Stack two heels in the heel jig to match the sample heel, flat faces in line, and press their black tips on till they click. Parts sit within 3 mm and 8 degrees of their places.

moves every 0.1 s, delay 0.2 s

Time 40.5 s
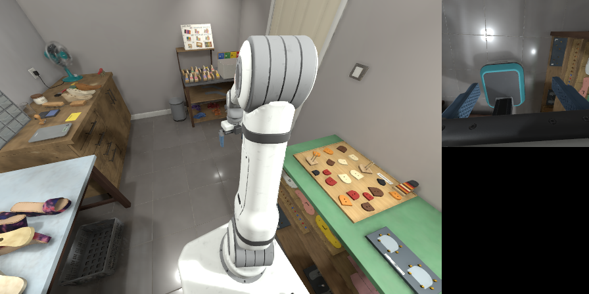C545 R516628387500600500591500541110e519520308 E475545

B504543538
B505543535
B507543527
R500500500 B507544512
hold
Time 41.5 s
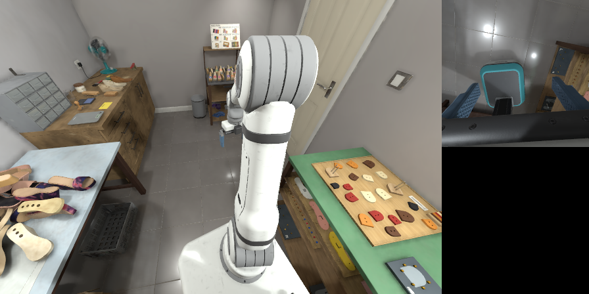C545 R516628387500600500591500541110e518520308 E475545

B517542437
R501500500 B519541425
B521540415
B523539406
R501500500 B525538397
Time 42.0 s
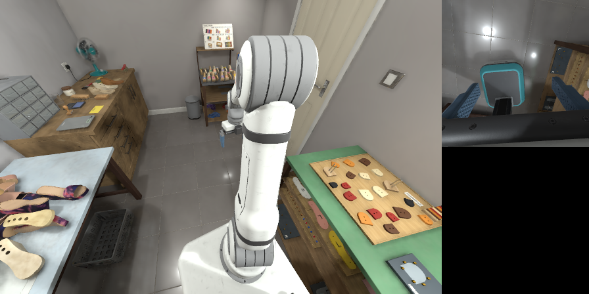C545 R516628387500600500591500541110e518520308 E475545

B527536389
R501500501500501500500 B529535381
B531533373
B533531368
B533530362
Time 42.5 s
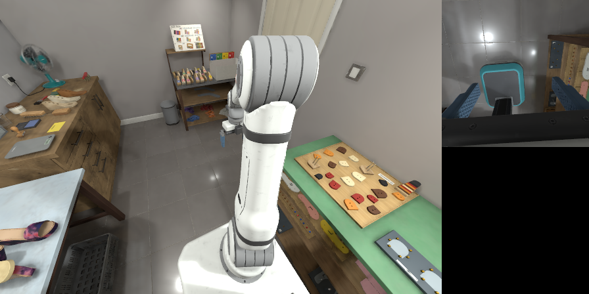C545 R517628387500600500591500541110e518520308 E475545

B534527358
R501500500 B534524356
B534522349
B533520344
B532515344
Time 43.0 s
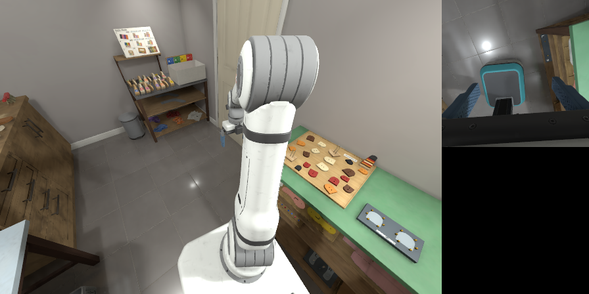C545 R517628387500600500592500540110e518520308 E475545

B531511345
B530509341
R501499498 B531504344
B533498349
B532498355
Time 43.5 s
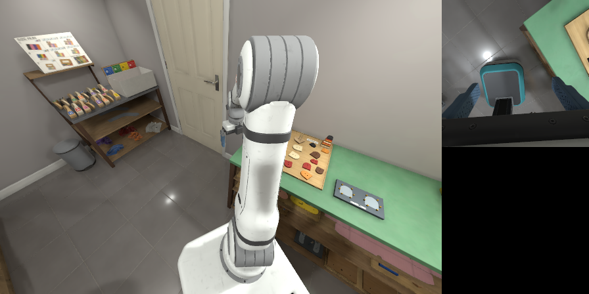C545 R517628387500600500592500540110e518520308 E475545

R499501500 B529498356
B532491369
B535485390
R502505508 B530492405
B528490412
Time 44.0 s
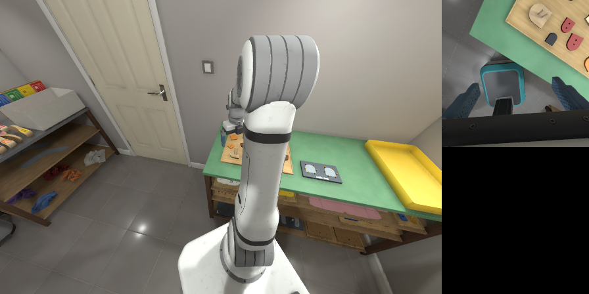C544 R518626388500600501592499540110e519520311 E475545

R498497497 B529483437
B526484443
B521486445
B521482455
R501501503500499500500 B518480459
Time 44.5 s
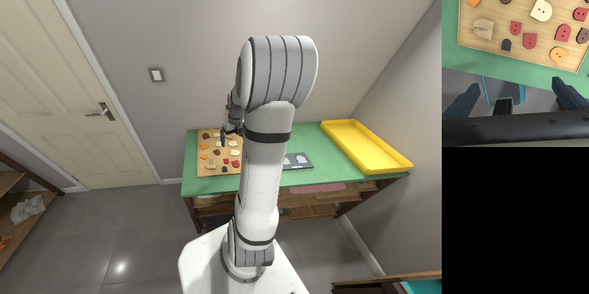C545 R516629386500600499592501540110e517520306 E475545

B513481460
B511480465
B509477476
B506477480
R499500499 B503477484
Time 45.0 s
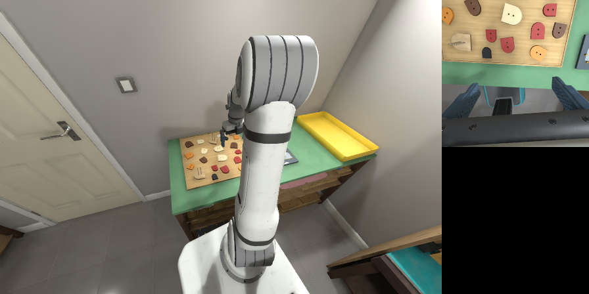C544 R517627388500600500591500541110e519520309 E475545

B502476490
B500476493
hold
hold
hold
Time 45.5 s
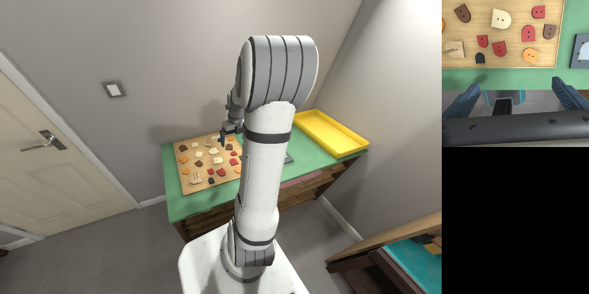C545 R516628387500600500591500541110e518520308 E475545

hold
hold
hold
hold
hold
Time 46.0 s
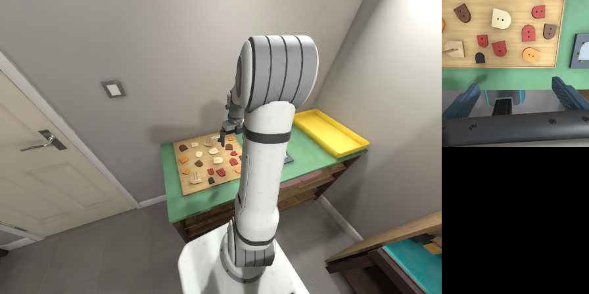C545 R516628387500600500591500541110e518520308 E475545

R496504505500500500466 B500500500
R492510511
R486518521500502500500
R481524527500504500500
R477529532500507500500
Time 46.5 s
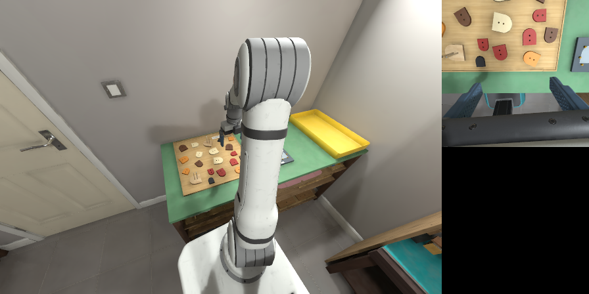C545 R514631390500600500591500541099e518521311 E475545

R475532537500510500500
R474533538501512500500
R474533537501513500500
R474533537501513501500
R474533538500512501500
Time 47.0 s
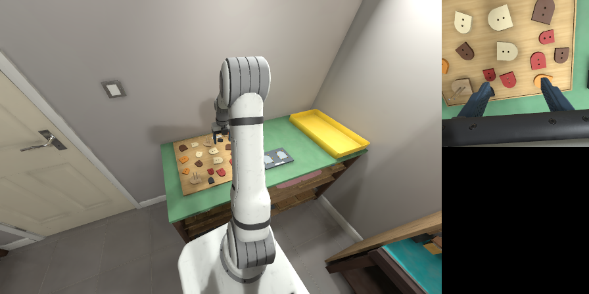C545 R502647409501600500597500525076e512532333 E475545

R474533538500512500500
R473533537501513500500
R474532537501513500500
R474532537501512501500
R475531537501511501500
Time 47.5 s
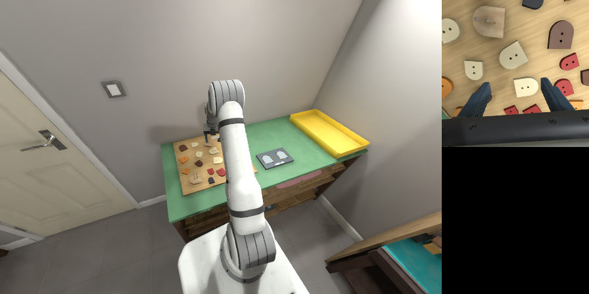C545 R488665429500600499600500501076e503551353 E475545

R477528534501510500500
R480522529501507500500
R484517523
R489511517
R493507511
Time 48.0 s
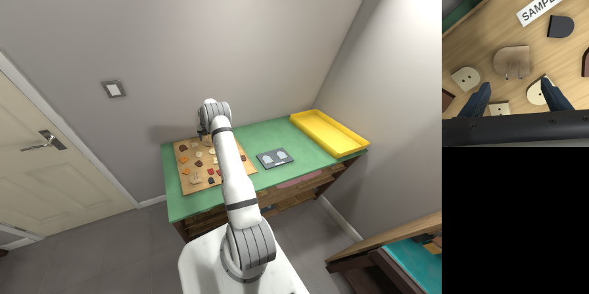C545 R476679447500600499599499485076e496575367 E475545

R496503505
hold
R500499500
hold
R500499500500501500500
hold
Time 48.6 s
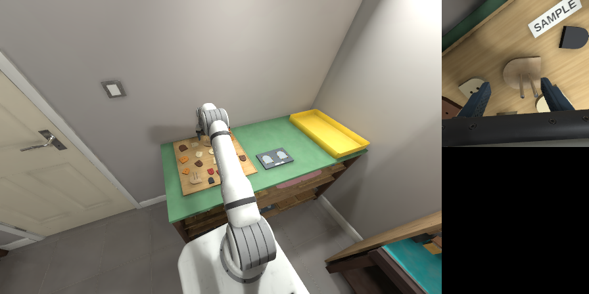C545 R473682451500600500599500485076e494584370 E475545

R503502500
R507505501
R509509501
R507512501
R504515500
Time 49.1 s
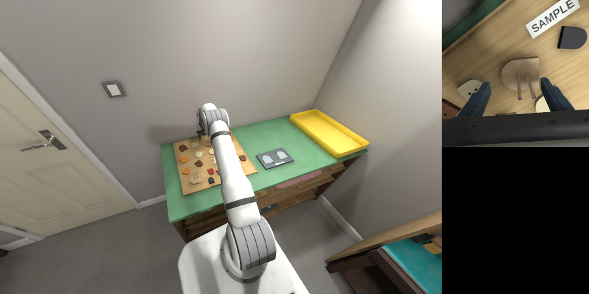C545 R474683451500600500599500484076e495584370 E475545

R501516500
R500513500
R500507500
R500503500
hold
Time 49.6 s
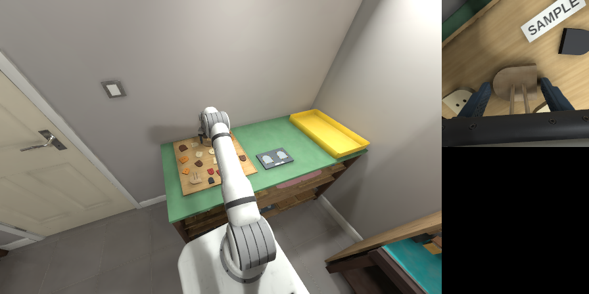C545 R476691451500600500599500484076e495589371 E475545

hold
R500500499500500500483
hold
hold
hold
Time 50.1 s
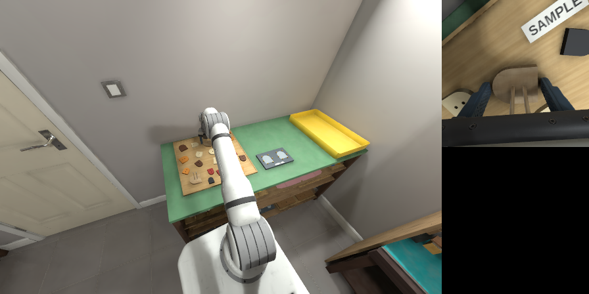C545 R476692451500600500599500484076e495589372 E475545

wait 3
R501500500500501500490
hold
R500500500500500500500
hold
hold
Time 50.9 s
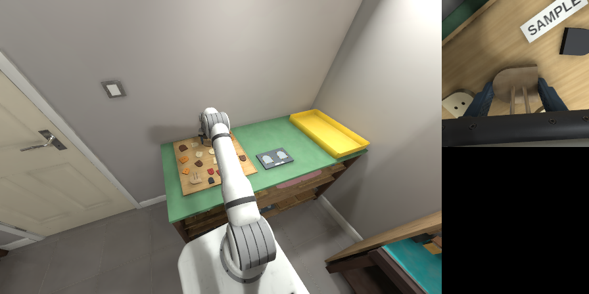C545 R476692451500600500599500483065e495589372 E475545

hold
R500493500
R501487500
R506484498
R514485497
R527488495500502500500
